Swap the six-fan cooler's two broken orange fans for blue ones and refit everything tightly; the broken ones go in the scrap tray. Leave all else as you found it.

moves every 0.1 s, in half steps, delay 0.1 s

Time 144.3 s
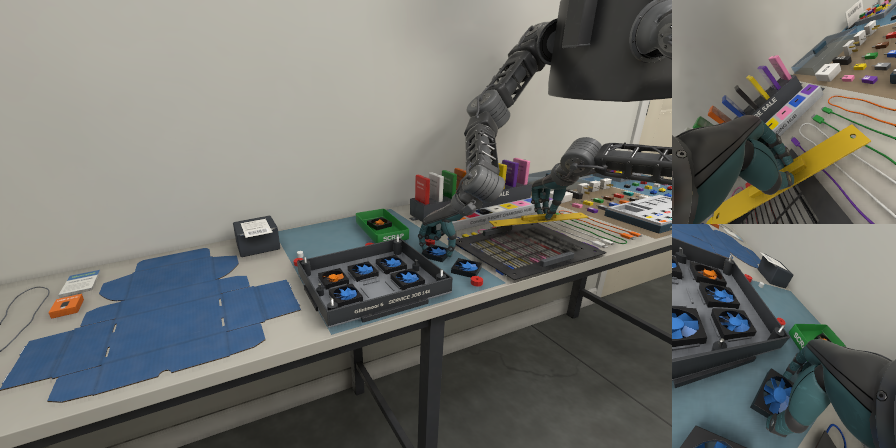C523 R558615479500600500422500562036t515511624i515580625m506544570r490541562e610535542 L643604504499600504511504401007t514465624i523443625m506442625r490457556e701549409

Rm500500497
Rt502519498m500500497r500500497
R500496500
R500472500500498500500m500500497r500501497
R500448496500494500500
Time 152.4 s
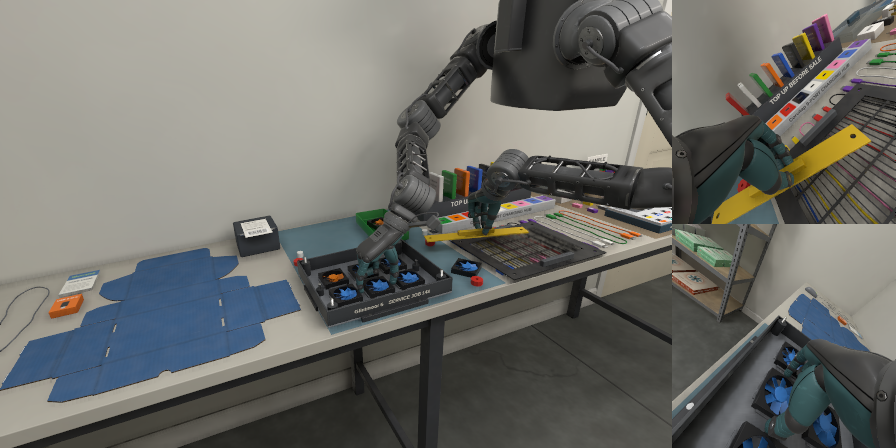C523 R513614437500600500406500465045t515506625i515588626m506544571r490540564e555538531 L591604485499600504511504401007t514465624i523443625m506442625r490457556e649549390

R500472500m500500502
R497444502
R482428508e468474525
R463428517e465470527
R438454529e471476526
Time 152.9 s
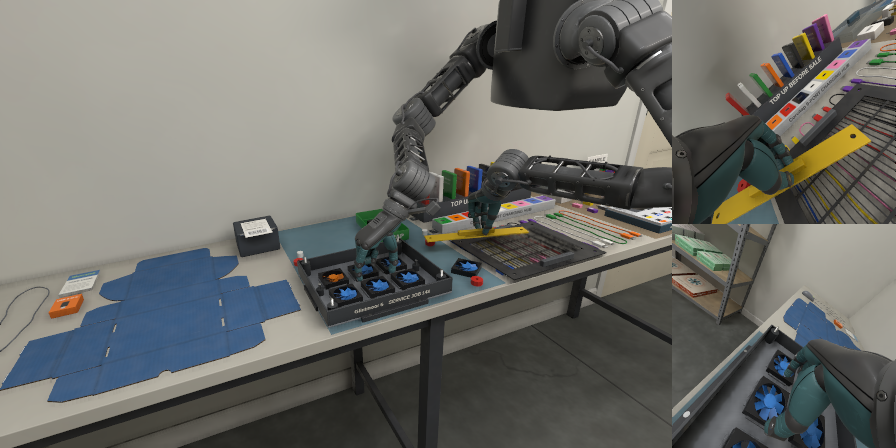C523 R509600439500600500406500465045t515506625i515588626m506544574r490540566e549534536 L591604485499600504511504401007t514465624i523443625m506442625r490457556e649548390

R420488537e481484523
R411510542e486488515
R413520541e491490508
R436526530
R463530517
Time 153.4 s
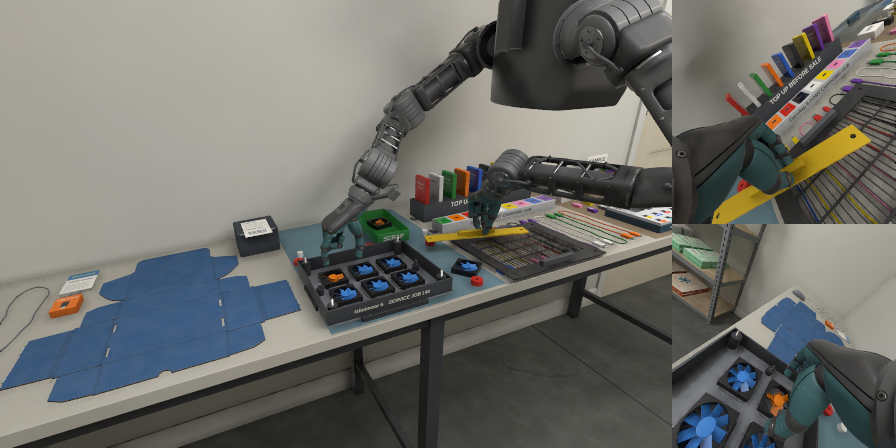C523 R489601449500600500406500465045t515506625i515588626m506544574r490540566e546531539 L591604485499600504511504401007t514465624i523443625m506442625r490457556e649548390

R485524506
R497514502
hold
hold
hold
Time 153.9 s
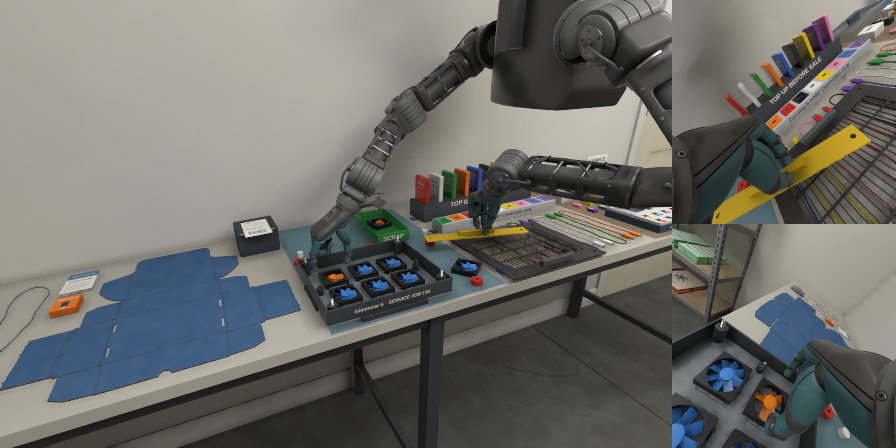C523 R486605450500600500406500465045t515506625i515588626m506544574r490540566e547531538 L591604485499600504511504401007t514465624i523443625m506442625r490457556e649548390

R501516502497502499500
R501532502
R501536502500502500500
R502530499
R502522499
